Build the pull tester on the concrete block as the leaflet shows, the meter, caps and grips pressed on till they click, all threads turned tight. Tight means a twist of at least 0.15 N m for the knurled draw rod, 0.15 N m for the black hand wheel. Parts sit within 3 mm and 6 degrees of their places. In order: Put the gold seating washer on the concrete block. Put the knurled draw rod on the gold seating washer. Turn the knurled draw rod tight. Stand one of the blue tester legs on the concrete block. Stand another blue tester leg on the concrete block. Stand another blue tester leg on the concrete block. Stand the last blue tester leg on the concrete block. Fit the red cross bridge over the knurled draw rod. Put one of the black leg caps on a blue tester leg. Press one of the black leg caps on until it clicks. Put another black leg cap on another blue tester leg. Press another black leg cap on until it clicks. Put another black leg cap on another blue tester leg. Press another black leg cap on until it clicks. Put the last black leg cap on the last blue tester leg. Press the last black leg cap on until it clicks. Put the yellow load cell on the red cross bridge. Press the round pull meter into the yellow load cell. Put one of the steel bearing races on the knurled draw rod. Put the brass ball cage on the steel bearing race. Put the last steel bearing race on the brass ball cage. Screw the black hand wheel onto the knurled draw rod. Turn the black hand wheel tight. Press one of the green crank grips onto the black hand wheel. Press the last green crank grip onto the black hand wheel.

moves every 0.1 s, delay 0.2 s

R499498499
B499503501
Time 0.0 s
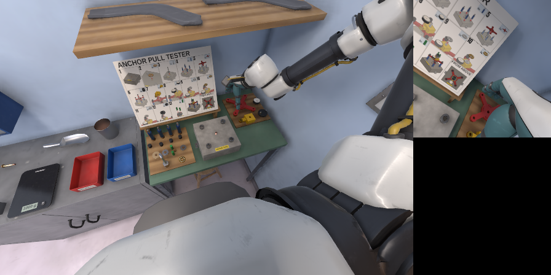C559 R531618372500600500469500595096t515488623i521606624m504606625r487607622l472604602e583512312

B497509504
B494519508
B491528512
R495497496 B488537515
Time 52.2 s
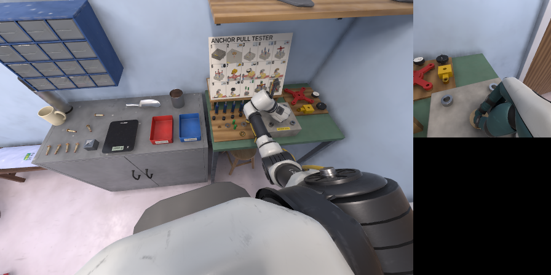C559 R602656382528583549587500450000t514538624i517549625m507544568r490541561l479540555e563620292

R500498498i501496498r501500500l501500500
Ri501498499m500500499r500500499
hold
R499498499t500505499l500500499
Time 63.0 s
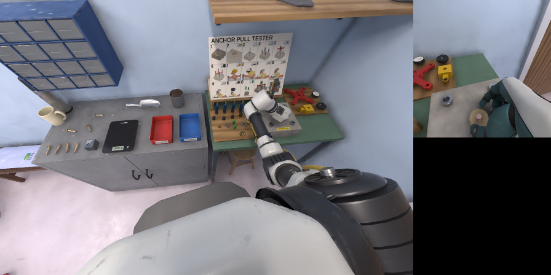C559 R602656382528583549587500450024t514520624i515574626m506543574r490540565l478540558e563620291

Rl501500501
Ri500499500l501499501
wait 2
R500498498500496500500
R501498498500484500500t501501500i500499500
R503498498500472500500
R504498497500465500500
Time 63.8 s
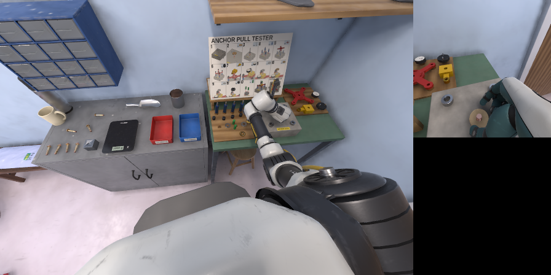C559 R602656382526583550588500453025t515519624i515574626m506543574r490541566l479539560e564620291

R504498498500464499500
R503498499500464500500
R502498500500464500500
R502497500500463500500
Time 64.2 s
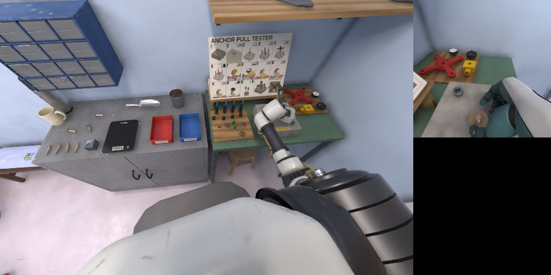C559 R603656382502583556600499497024t515520624i515574626m506543574r490541566l479539560e578621277

R498498501500467500500
R485498503500480500500
R477498502
R484498496
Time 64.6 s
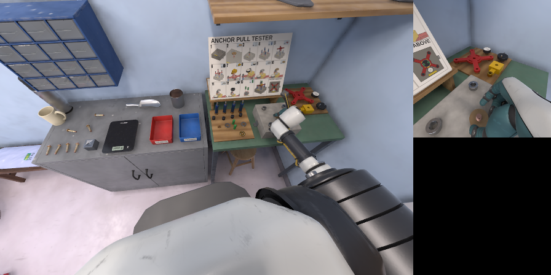C559 R601656382478583551591499541024t515520624i515574626m506543574r490541566l479539560e596612267

R500498488501500500500
R510499480
R516499482
R529498500
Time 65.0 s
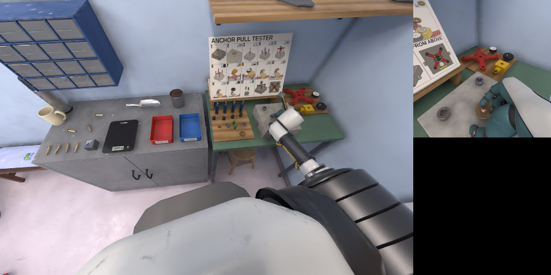C559 R598655380476583551590499544024t515520624i515574626m506543574r490541566l479539560e597613265

R536498518
R521498524
R500499522
R488499521
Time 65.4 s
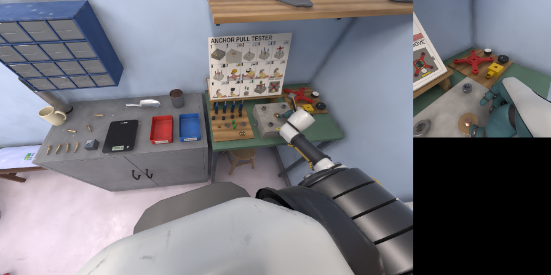C559 R609655381476583551590499544024t515520624i515574626m506543574r490541566l479539560e604605265

R487498515t500501500
R485499496
R486499479
R491499479
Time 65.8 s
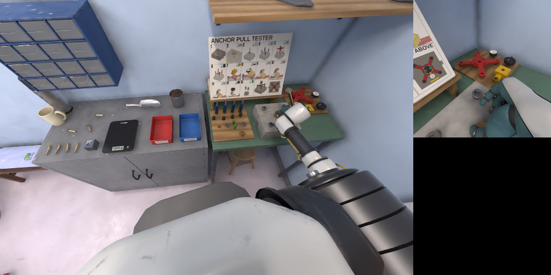C559 R606655388476583551590500544024t515520624i515574626m506543574r490541566l479539560e597611271

hold
hold
R498499501
Rt500502500i500496500
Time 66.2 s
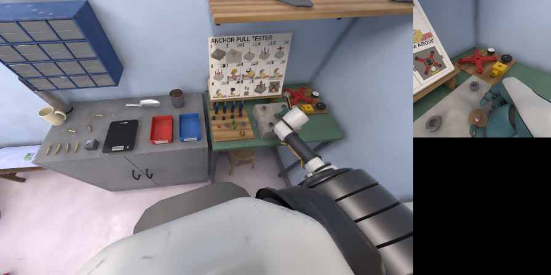C559 R603655382476583551590499544024t515520624i515574626m506543574r490541566l479539560e599610266

Rt500505500i500493500
R499498499
Rt500505500i500493500
Rt500504500i500493500
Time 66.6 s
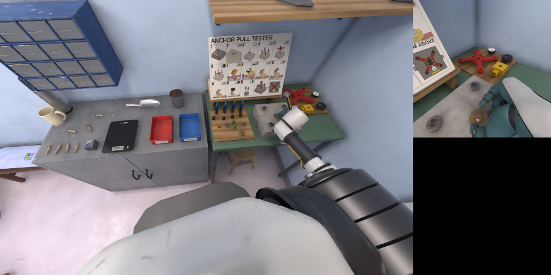C559 R602656382476583551590499544018t515523624i515569626m507543574r490541566l479539560e599610266

Rt500504500i500493500
Rt500505500i501492500
Rt500505500i501493500
Rt500505500i501492500
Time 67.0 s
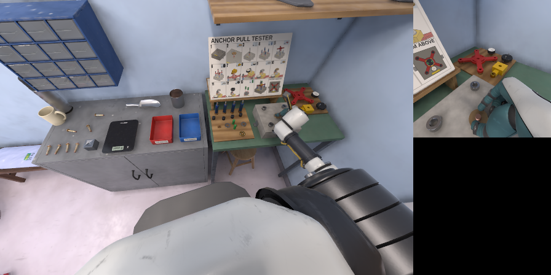C559 R602655382476583551590499544010t515528625i515561626m507543574r490541566l479539560e600610266

Rt500505500i501493499
Rt500505500
Rt500505500
Rt500505500
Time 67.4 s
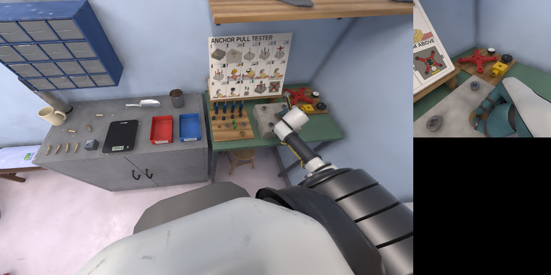C559 R602656382476583551590499544000t515534625i517552626m507543574r490541566l479539560e600610266

R499499500500505500500t500505500
R498499499500511500500t500506500
R496499499500516500500t500508498i501493498l500500499
R496498499500518500500t502519492i504480492m500500497r500500497l500500498
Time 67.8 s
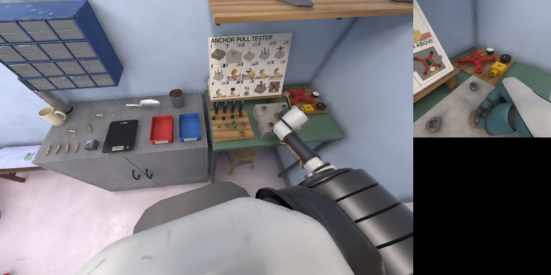C559 R602656382478583552592500540000t515539625i517552626m507543574r490541566l479539560e599610266

R496498500500519500500t501510496i502488496l501500497
R497498500500519500500t501504499i501497499m500500497r500500497
R497499500500518500500t500503499i500501500m500500497r500500497l500500498
R497499500500518500500t500503499m500500499r500500499l500501499
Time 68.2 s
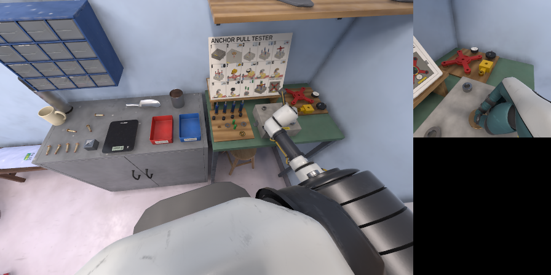C559 R602655382491583556599500517000t515540625i517549625m507543571r490540564l479539557e590617269

R497499499500518500500t500503499i500501500m500500501r500500501l500500501
R496498500500518500500m500500503r500500503l500500502
R497498500500518500500m500500503l500500502
R497498500500518500500l500500502
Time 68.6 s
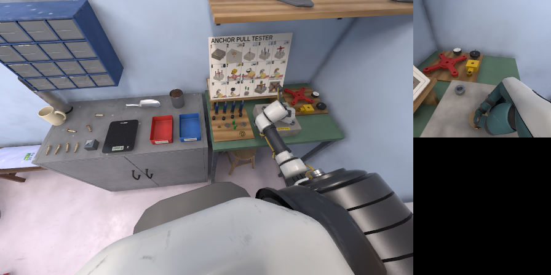C559 R602656382504583556600500493000t514538625i517550625m507543571r491540563l479539557e580621275

R497499500500518500500
R496499500500518500500m500500501r500500501
R497498500500518500500i500502500
R497498500500518500500
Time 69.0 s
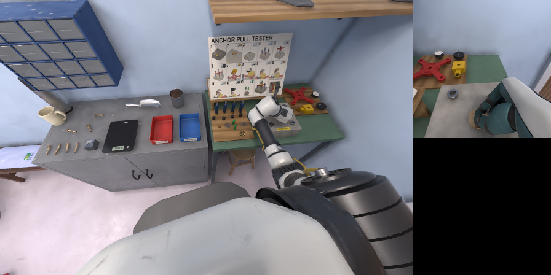C559 R602656382517583554595500469000t514538625i517550625m507543573r491540565l479539559e571622283

R498498500500513499500
hold
Rt500503499
hold
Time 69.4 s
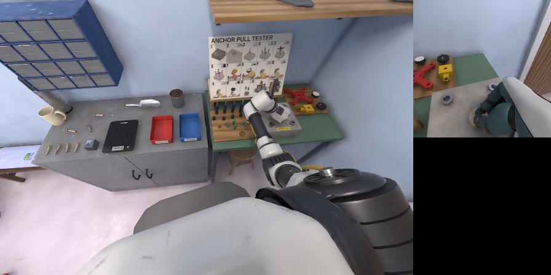C559 R601656382528583549587500450000t514538625i518550625m507543574r491540566l479539559e564621291

hold
hold
Ri500501500
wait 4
Rt500503499i499503501
Rt500495500i498510502
Rt500485500i498520502
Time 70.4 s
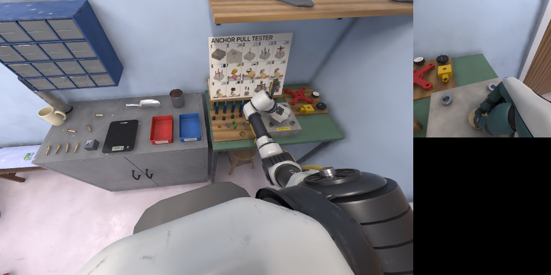C559 R601656382528582549587500450000t514538625i518549625m507543574r491540566l479539559e563621291

Rt500481499i498523500
Ri499517498
Rt500493499
hold
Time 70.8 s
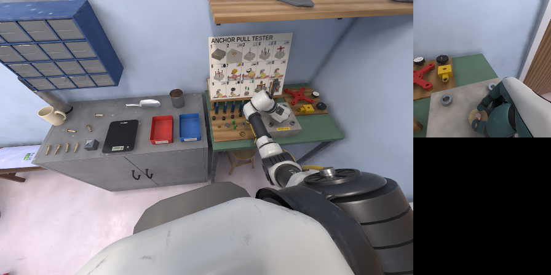C559 R601656382528582549587500450013t514527625i516566627m507543574r491540566l479539559e563621291

hold
Ri500499500
hold
Rt501501501
hold
R500498499500495500500
R502498499500483500500
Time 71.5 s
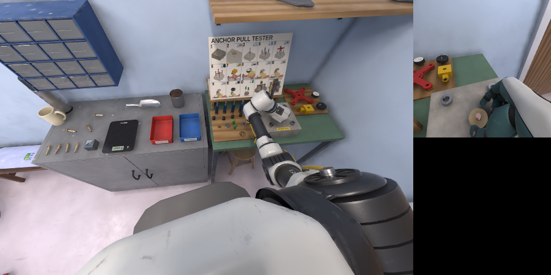C559 R601656382528582549587500450024t515520624i515574625m507543574r491540566l479539559e563621291

R504498498500471500500
R505498497500465500500
R504498497500463500500
R504498499500463500500
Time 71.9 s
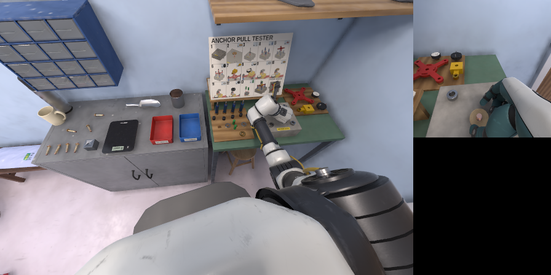C559 R602656382515583554596500474023t515520625i515574625m507543574r491540566l479539559e569622284

R503498500500464500500
R503498500500464500500
R497498501500469500500
R484497503500481500500
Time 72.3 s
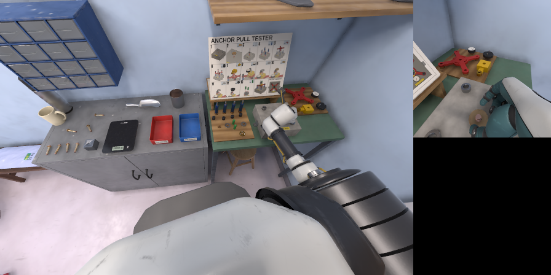C559 R602656382488583555598499522023t515520625i515574625m507543574r491540566l479539559e588618271

R477497503
R486498496
R501498487
R511499479
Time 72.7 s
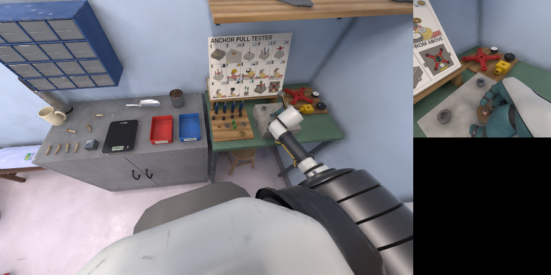C559 R596655383476583550590499544023t515520625i515574625m507543574r491540566l479539559e595613267

R517499484
R531499502
R535498519
R520498524
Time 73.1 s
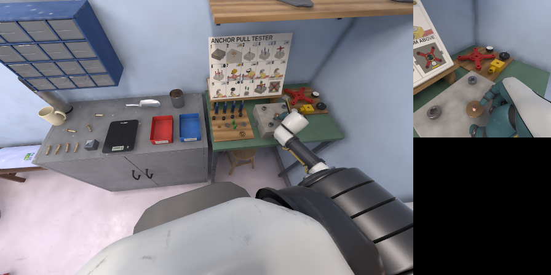C559 R601656377476583550590499544023t515520625i515574625m507543574r491540566l479539559e602608262

R498499522
R488499521
R487499514
R485499494
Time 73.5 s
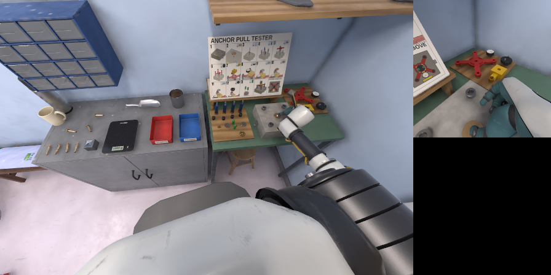C559 R608655385475583550590500544025t514519625i515574625m507543574r491540566l479539559e601607268

R485499479
R491499480
hold
hold
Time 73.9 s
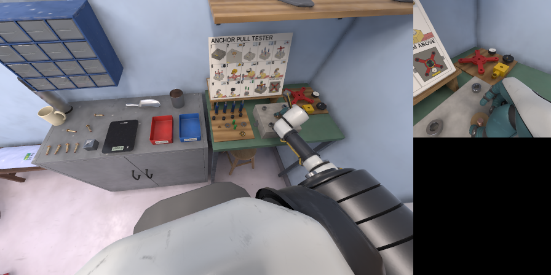C559 R603656383476583550590499544024t515520625i515574625m507543574r491540566l479539559e599610267

hold
hold
hold
hold
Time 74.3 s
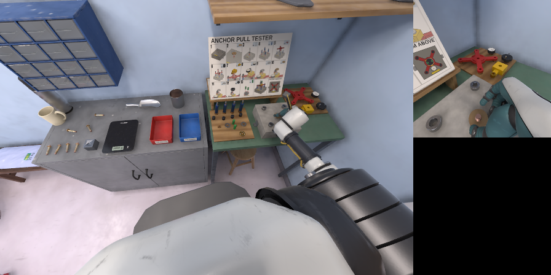C559 R602656382476583550590499544024t515520625i515574625m507543574r491540566l479539559e599610266

R499498500
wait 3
R499499500t500506500i500496500
hold
Rt500506500i500496500
Rt500505500i500496500
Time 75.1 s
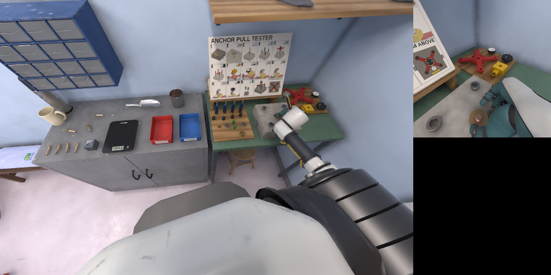C559 R603656382476583550590500544020t515523625i515572625m507543574r491540566l479539559e599610266

Rt500505500i500496500
Rt500505500i500495500
Rt500505500i500495500
Rt500505500i500495500
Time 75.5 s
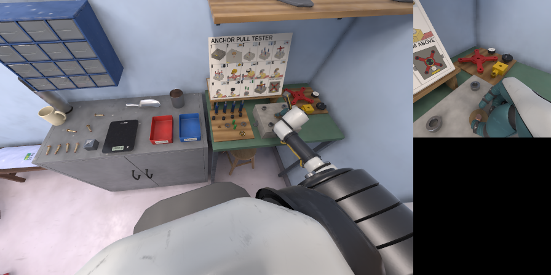C559 R602656382476583550590500544011t515529625i515567625m507543574r491540566l479539559e599610266

Rt499505500i500495500
Rt499506500i500495500
Rt500506500i501495500
Rt500506499i500495500
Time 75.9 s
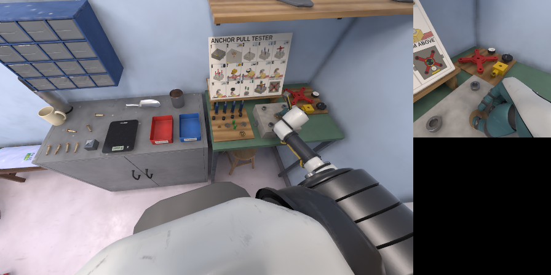C559 R602656382476583550590500544002t515535625i515561625m507543574r491540566l479539559e599610266

Rt500505499i500495500
Ri501495500
R498498500500503500500t500502500i501494500
R498498500500509500500t501508498i502491497
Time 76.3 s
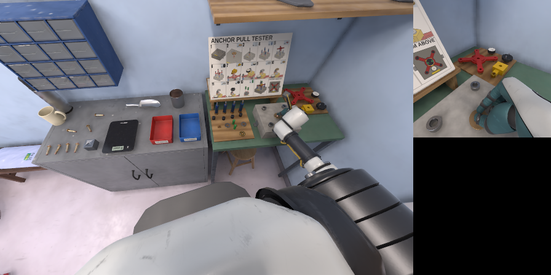C559 R602656382476583550590500544000t515542624i516556626m507543574r491540566l479539559e599610266

R497499499500514500500t502519493i503482492m500500497r500500497l500500497
R497499499500517500500t501510497i501491497l501500497
R497499499500518500500t500505499i500497499m500500497
R497499500500519500500t501504498m500500497r499500497l500500498
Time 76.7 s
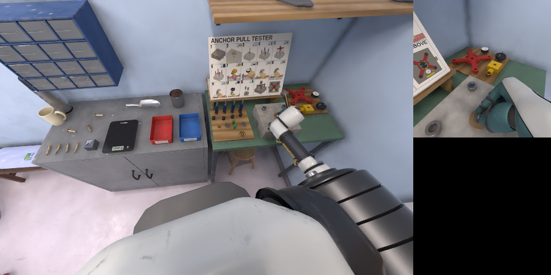C559 R602656382482583553595500532000t515543624i517552625m507543572r491540564l479539558e596613267

R497499500500518500500t501504498m500500497
R497499500500518500500r500501498l500501498
R497499500500518500500r500501499l500501499
R497499500500518500500i501496499
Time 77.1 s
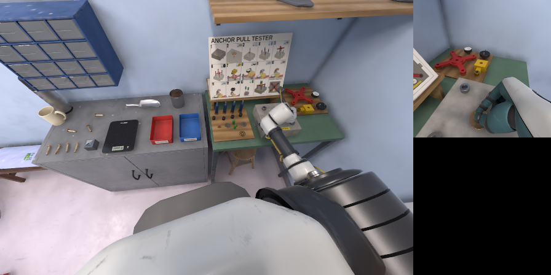C559 R602656382496583556600500508000t515542624i516553626m507544568r490540561l479539555e586619272

R497498500500518499500
R497498500500518499500
R497498500500518500500t501504499i501496499
R497499500500518500500
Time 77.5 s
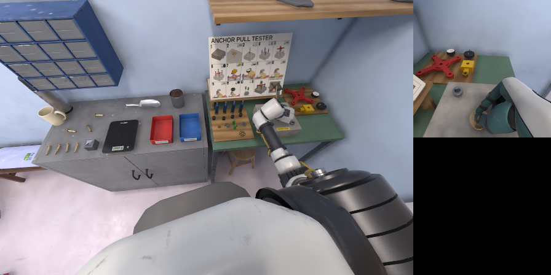C559 R602656382509583555599500484000t515542624i517554626m507543568r490541560l478540554e576622278

R497499500500518500500
R497499500500518500500t500504498
R498498500500516500500i500497498
hold
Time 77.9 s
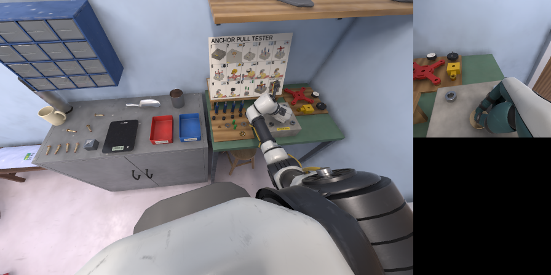C559 R602656382522583552592500460000t515542624i517554626m507543568r490541560l478540554e567622286

R499498499i500497499
Rt501503499
R499498498500500500500
hold
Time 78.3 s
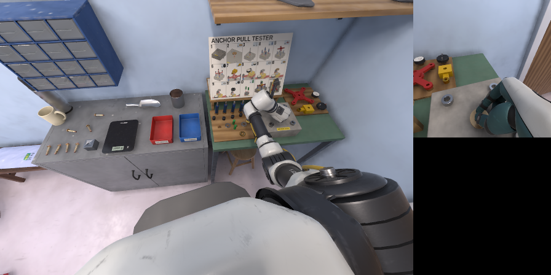C559 R602656382528583549587500450000t515543623i517554626m507543568r490541560l478540554e563620291

Rt500498500i500501500m500500501r500500501l501500501
Rt500487501i499512501m500500504r500500502l501499502
Rt500479500i499520500m500500506r500500504l500499504
R500498499t500480500i499519500l500499504
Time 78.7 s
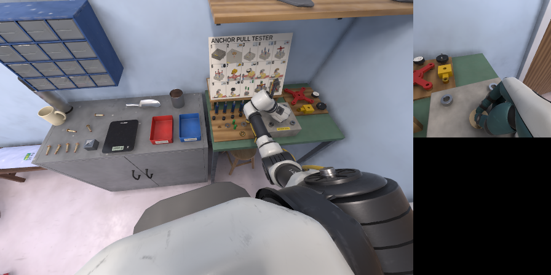C559 R602656382528583549587500450000t515541624i517554626m507543568r490541561l479540555e563620291

Rr500500502
Rt500495500r500500502
Ri499500499
Rr500499501
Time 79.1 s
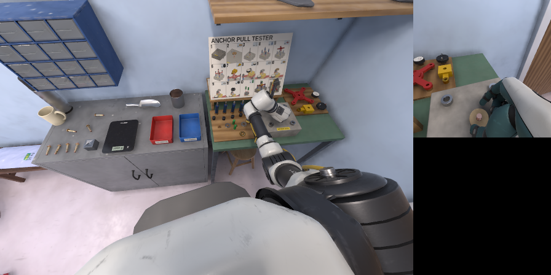C559 R602656382528583549587500450024t515520624i516575626m507543574r490541564l479539559e563620291

hold
Rt500501500
Ri500499500
hold
R501498499500489500500
R502498499500476500500
R504498497500467500500
R503498497500464500500
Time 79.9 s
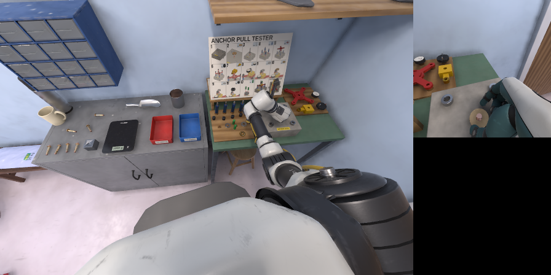C559 R602656382526583550588500453023t515520624i515573625m507543574r490540566l479539559e564621290

R503498498500463500500
R503498500501463500500
R503498500501463500500
R501498501500465500500
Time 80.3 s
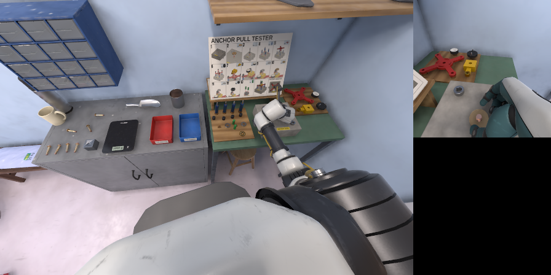C559 R602656382501583556600500498023t515520624i515573625m507543574r490540566l479539559e580621275

R490497502500475500500
R478497504
R480497499
R494498491500500500500
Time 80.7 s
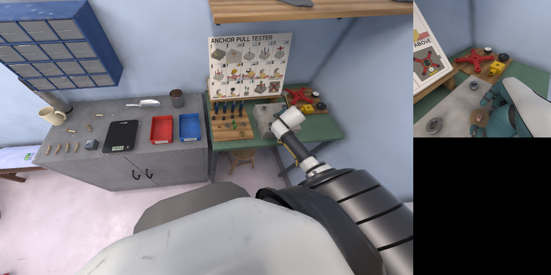C559 R601656383477583551591500541023t515520624i515573625m507543574r490540566l479539559e597612267

R508499482
R513499479
R523499493
R536498512
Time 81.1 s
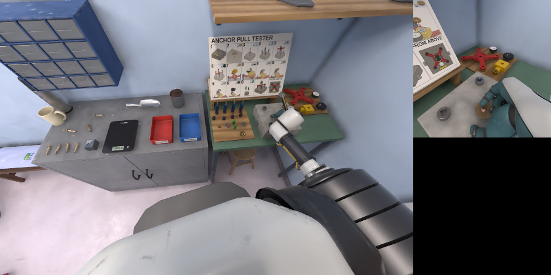C559 R598656379476583550590500544023t515520624i515573625m507543574r490540566l479539559e599611264

R529498524
R509498523
R491499520
R487498520
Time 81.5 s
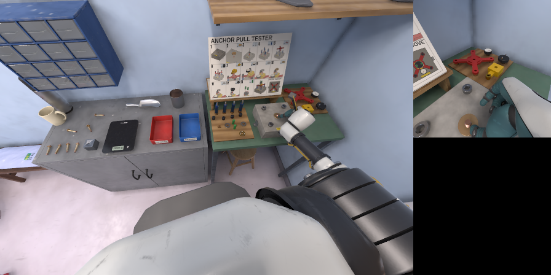C559 R609655382476583551590500544023t515520624i515573625m507543574r490540566l479539559e603606266

R486500505t503502500
R484500484
R488500475
hold
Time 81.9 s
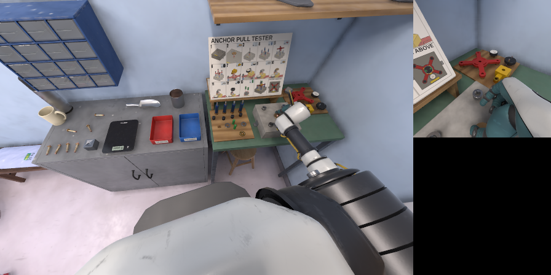C559 R605655388475583550590500544024t515520624i515573625m507543574r490540566l479539559e597611272

hold
R499498500
hold
R499494500i500501500
